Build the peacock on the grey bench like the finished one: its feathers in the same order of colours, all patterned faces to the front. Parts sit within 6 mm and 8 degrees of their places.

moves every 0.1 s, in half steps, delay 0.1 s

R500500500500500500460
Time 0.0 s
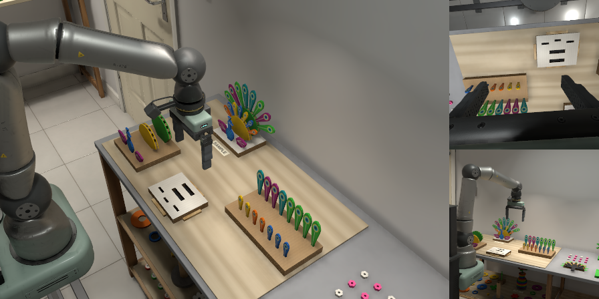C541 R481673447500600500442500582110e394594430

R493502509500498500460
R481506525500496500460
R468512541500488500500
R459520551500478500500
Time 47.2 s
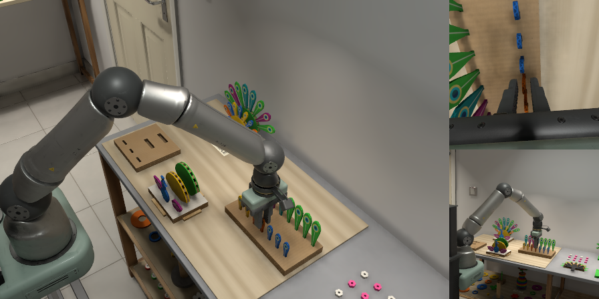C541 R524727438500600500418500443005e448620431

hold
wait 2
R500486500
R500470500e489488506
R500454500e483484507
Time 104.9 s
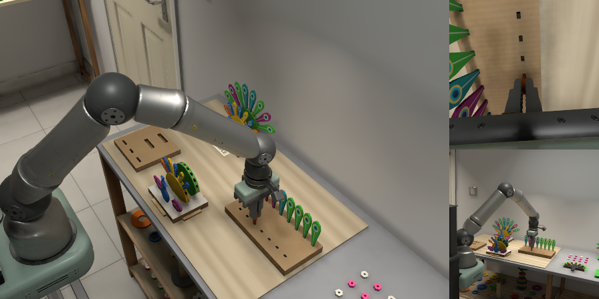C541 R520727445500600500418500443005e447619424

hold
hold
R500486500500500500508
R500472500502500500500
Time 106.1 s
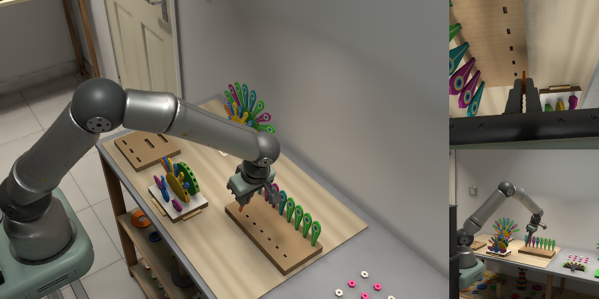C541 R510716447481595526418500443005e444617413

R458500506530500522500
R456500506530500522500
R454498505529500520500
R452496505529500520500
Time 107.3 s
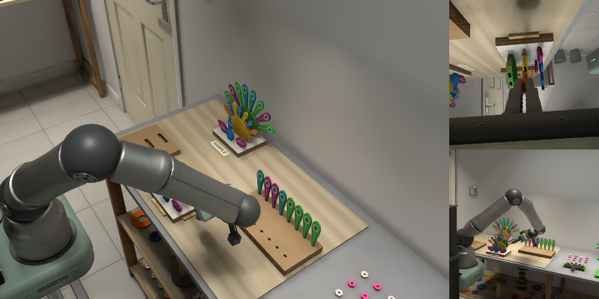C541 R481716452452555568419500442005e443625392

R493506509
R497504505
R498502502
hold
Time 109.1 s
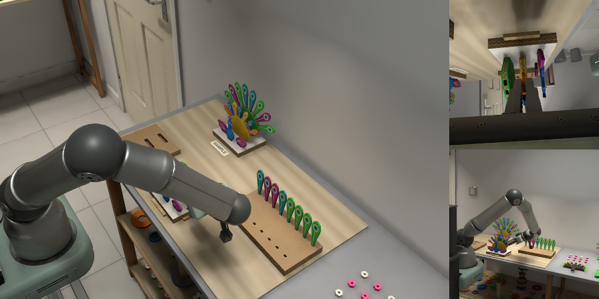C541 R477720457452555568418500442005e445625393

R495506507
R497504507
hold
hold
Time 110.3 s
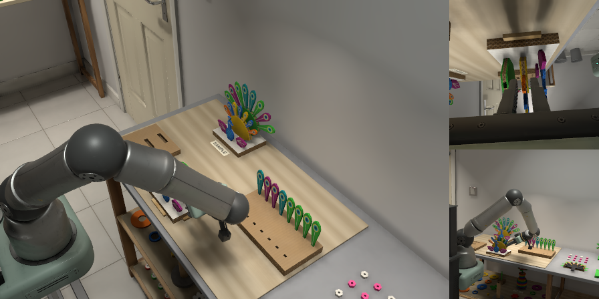C541 R476721459452555568418500442019e445626393

hold
hold
R508490487
R520480473
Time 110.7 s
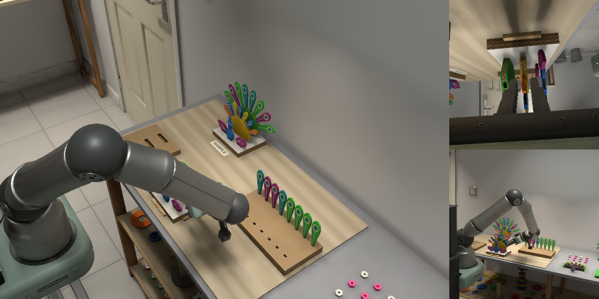C541 R476720458452555568418500442019e445625393

R539470460498500498500
R554468454493500495500
R570470453482500489500
R581476460475500483500
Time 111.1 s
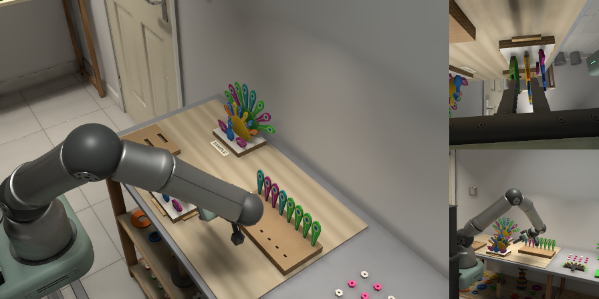C541 R488714448454561565418500442019e444624394

R586478467471500480500
R588480469470500478500
R589480473470500478500
R589480475468500478500
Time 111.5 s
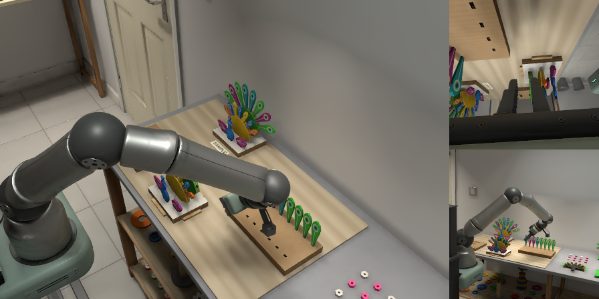C541 R507709441465580549418500442019e446624400

R589480475468500478500
R589480475470500478500
R589484475470500478500
R590484477470500478500
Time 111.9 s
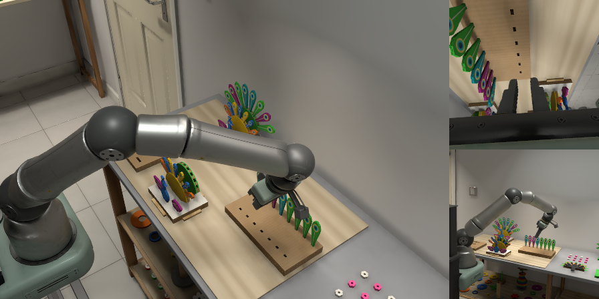C541 R527705435479593529418500442019e452626408

R590488477470500478500
R589494475470502478500
R591502474471500480500
R588510477475500481500
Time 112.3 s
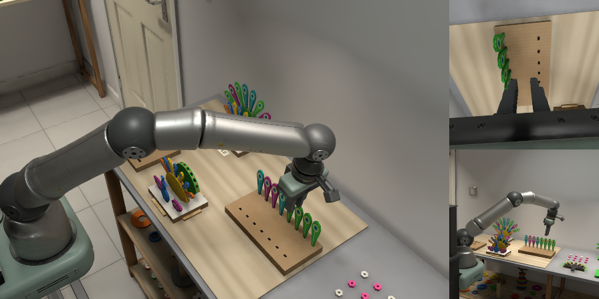C541 R546702429494600508418500443019e460634416

R568522484484500488500
R543528488491500493500
R521528493
R506520499
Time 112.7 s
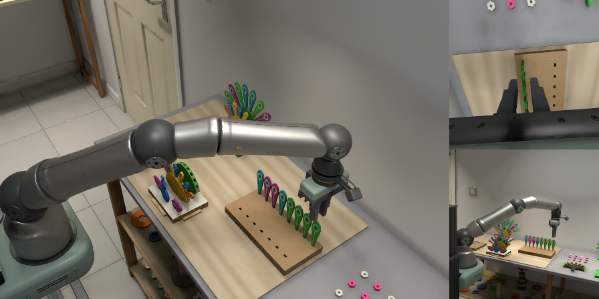C541 R557708426500600500418500443019e467644420

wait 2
R500500500
hold
R500502500
R500512500
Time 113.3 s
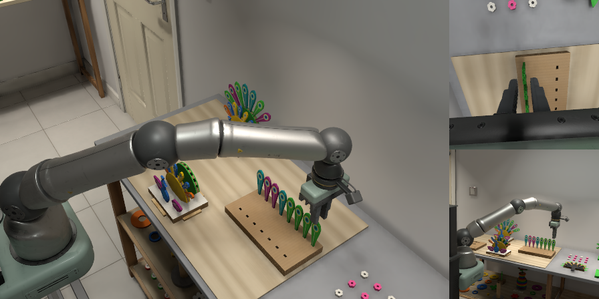C541 R557709426500600500418500443019e467644420

R500524500
R500534500
R500536500
R500532500
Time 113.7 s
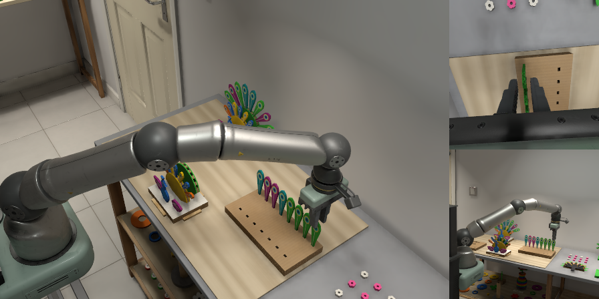C541 R557714426500600500418500443019e467645419

R500522500
R500510500
hold
R500500500
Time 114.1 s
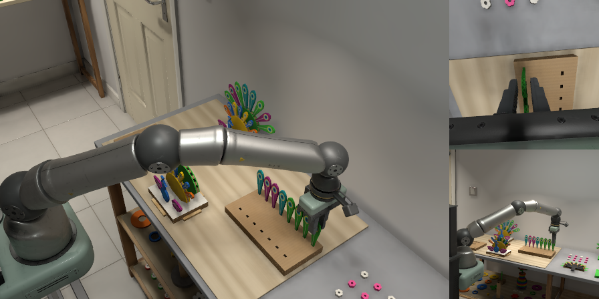C541 R557718426500600500418500443019e467646419

R500500500500500500488
hold
hold
R500500500500500500497
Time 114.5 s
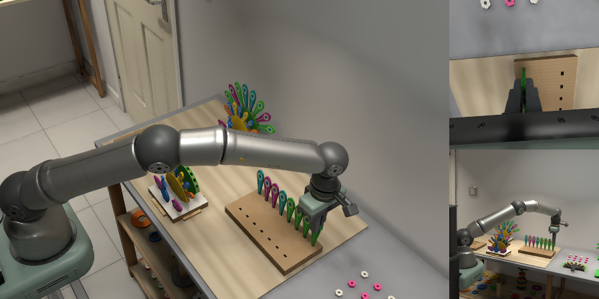C541 R557718426500600500418500443005e467646419

hold
hold
R500486500500500500508
R500470500
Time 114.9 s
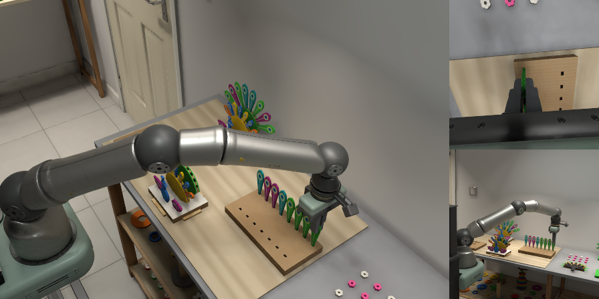C541 R557717426500600500418500443004e467646419

R500454500
R500442500498500498500
R500428500491500495500
R498414502486500490500
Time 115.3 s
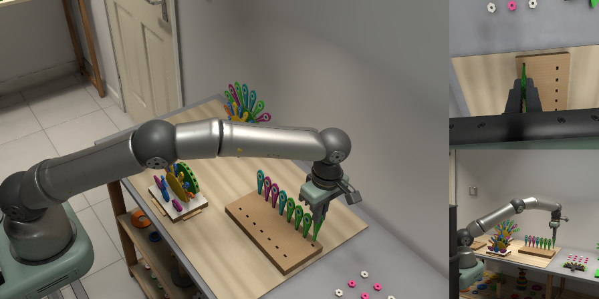C541 R557705426502600497418500443005e465642421

R493410505480500485500
R483412509473500482500
R472428518471500482500
R464446528471500482500
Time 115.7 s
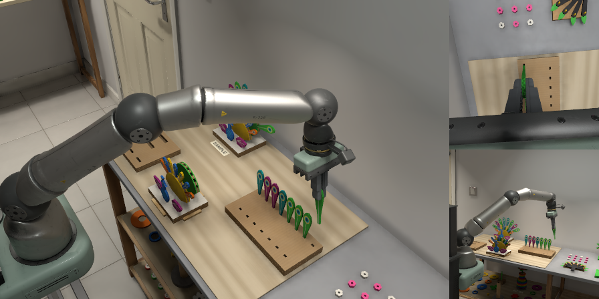C541 R553686429515597479418500443005e455627428

R451470540471500480500
R439490550471500480500
R429508553473500480500
R427520555473500482500
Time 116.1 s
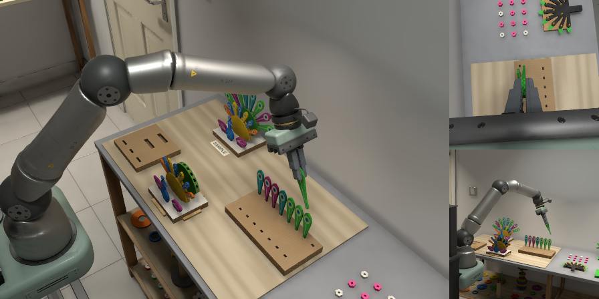C541 R541683439529587459418501443005e439613437

R426524558473500484500
R428524559476502485500
R426524560478502485500
R426522560480500487500
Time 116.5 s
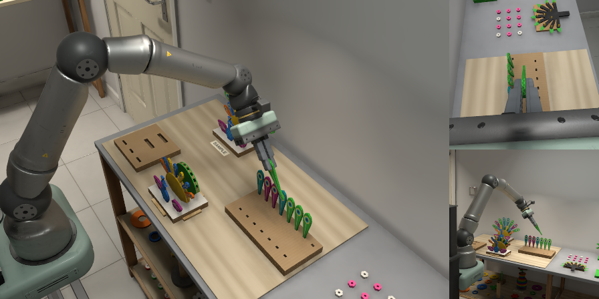C541 R524688452539573444418500443005e428607447

R424520562482500489500
R424518562484502488500
R424518562484502490500
R424516560484500490500
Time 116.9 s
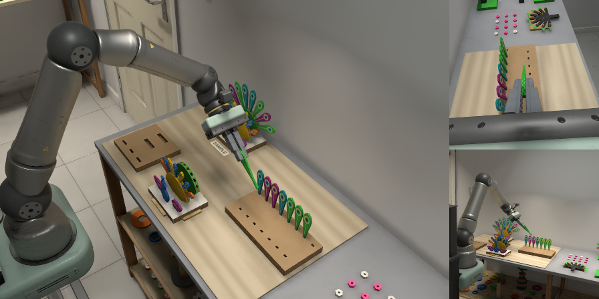C541 R508692465545561435418500443005e422607455

R422514562487500492500
R421510564489500492500
R423510564489500494500e491510536
R422510562489502494500
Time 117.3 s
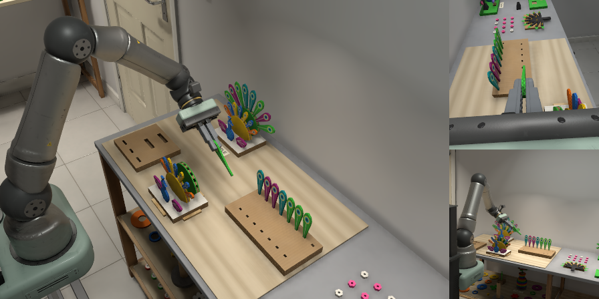C541 R490695479550552430418500442005e418608463

R422512562489502494500
R420512562491500495500
R420516562493500495500
R422518562493500495500
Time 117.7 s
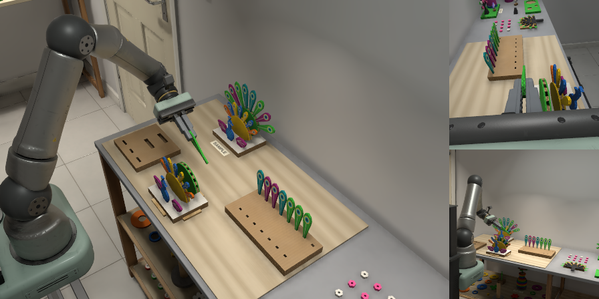C541 R473698493552545427418501443005e415612473

R424526560493500497500
R426532558493502497500
R433540550
R443544541498500498500
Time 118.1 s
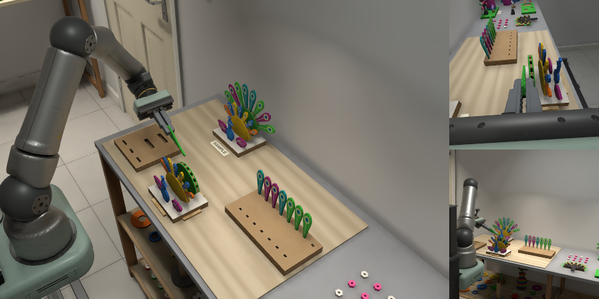C541 R457705505552540425418500443005e413619485

R463540522
R483534509
R497522496
R504512489
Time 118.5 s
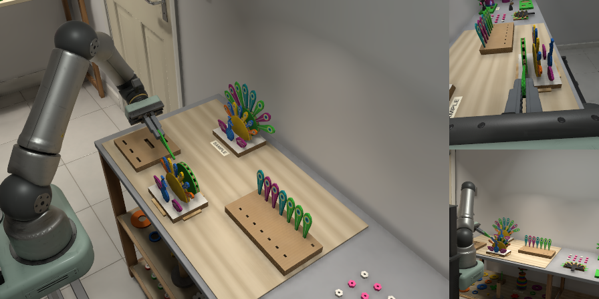C541 R451712508553539425418500443005e412623490

R506506489
R505502493
R504500497
R502500500
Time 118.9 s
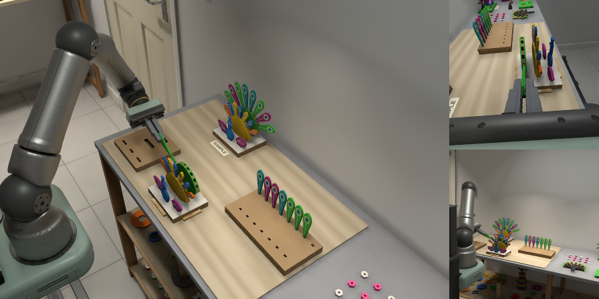C541 R452713506553539425418500443005e413623490

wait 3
R502502498
R503502493
R505504491
R505504491
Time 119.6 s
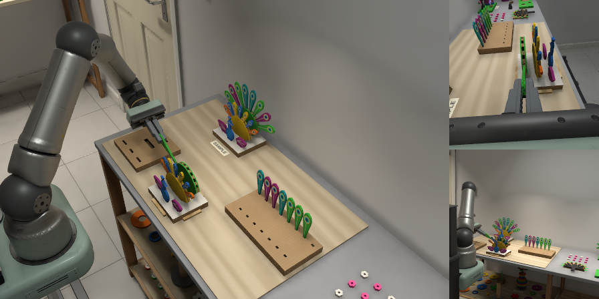C541 R453713506553539425418500443005e413623490

R507504491
R507504491
R505504493
R505504493
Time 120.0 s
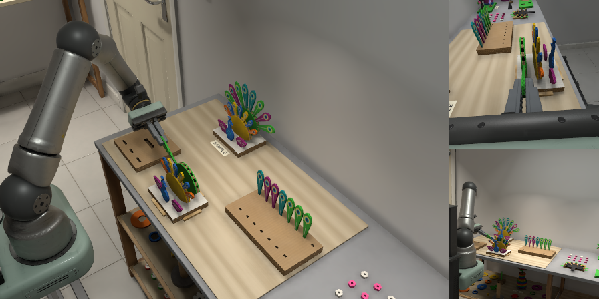C541 R454714504553539425418500443005e414623489

R507504491
R507506491
R505506491
R505504491
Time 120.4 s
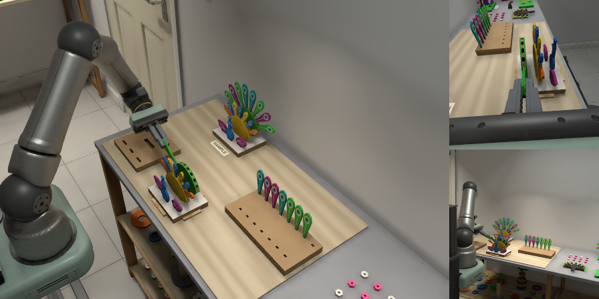C541 R456715502553539425418500443005e414623489

R507504491
hold
hold
R500500500
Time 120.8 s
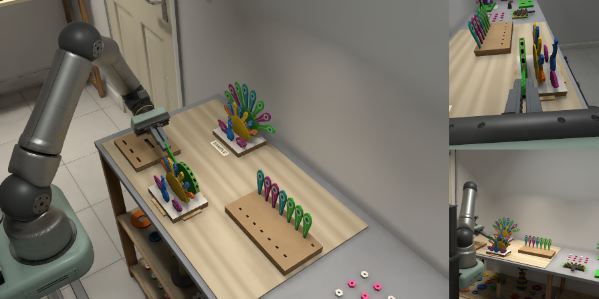C541 R457716500553539425418500443005e415623488

hold
R500500500500500500513
hold
hold
hold
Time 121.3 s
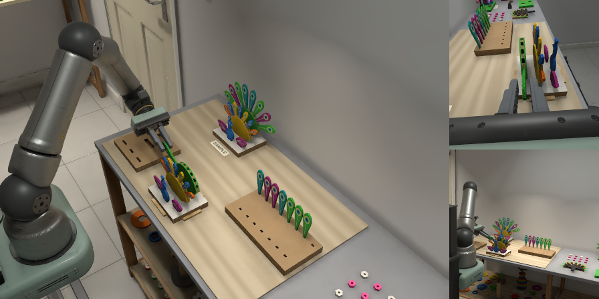C541 R457716500553539425418500443018e415623488

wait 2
R492494513
R481486525
R478482532
R484478527
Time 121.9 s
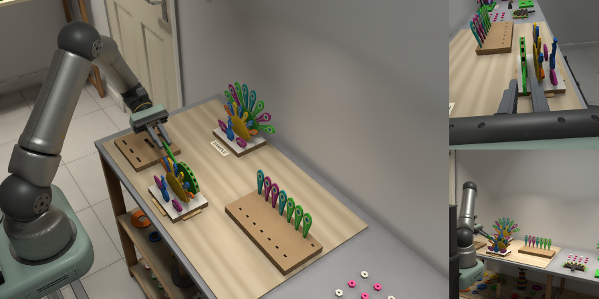C541 R454714504553539425418500443018e413623489

R500468514502500502500
R520458499507500503500
R548458481513500508500
R566464466518500513500
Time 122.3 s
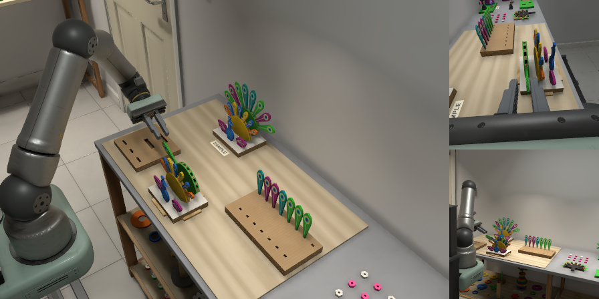C541 R456706506552543426418500443018e413617483

R576474456525500519500
R578486454527500520500
R580494452529500520500
R580500452529500520500
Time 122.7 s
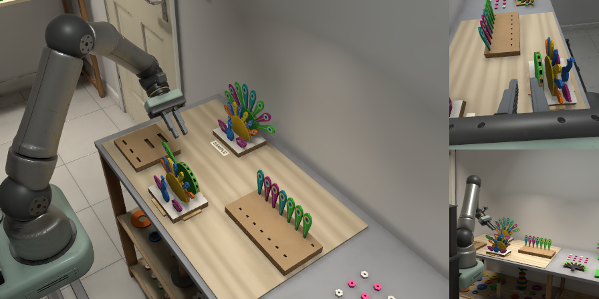C541 R473702497544563436418500443018e416609467

R578504452529500520500
R578506454529500520500
R578506454531500520500
R578506454531500520500
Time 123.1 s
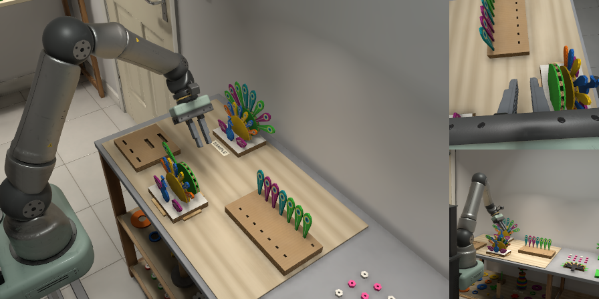C541 R490702486533582452418500443018e421606455

R578506452529498520500
R576506454529498520500
R576506454529500520500e555518449
R576506454529500520500
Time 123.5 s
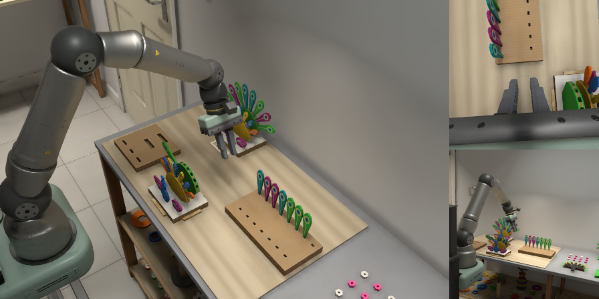C541 R507704476519594472418500443018e431608445

R576506452529500520500
R576504454529500520500
R572504455525500517500
R567506458518500511500
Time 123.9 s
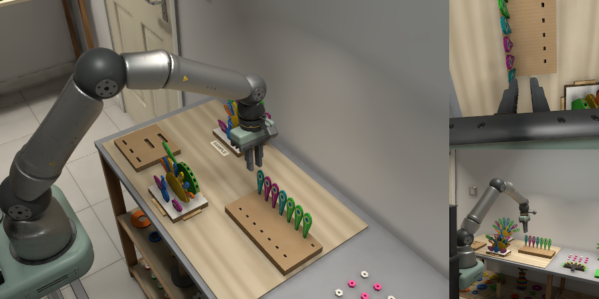C541 R524705465504600494418500443018e445617434

R550510470
R533514479502500502500
R515516490
R503516495
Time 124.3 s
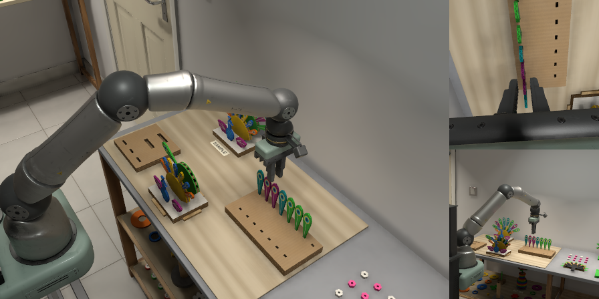C541 R534707459500600500418500443018e452623431

R500510500500500500500
hold
hold
hold
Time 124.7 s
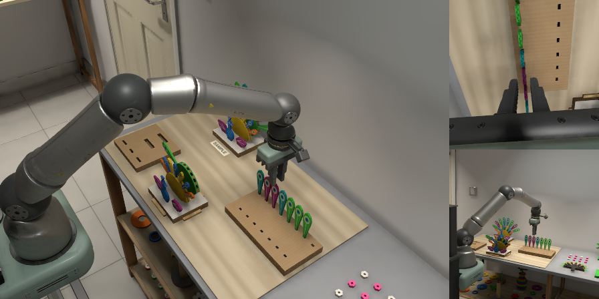C541 R534709459500600500418500443018e452624431

R500512500
R500524500
R500534500
R500534500
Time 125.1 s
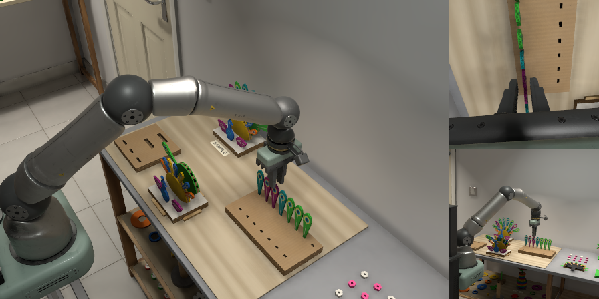C541 R534713459500600500418500443018e453625431

R500530500
R500522500
R500512500
hold
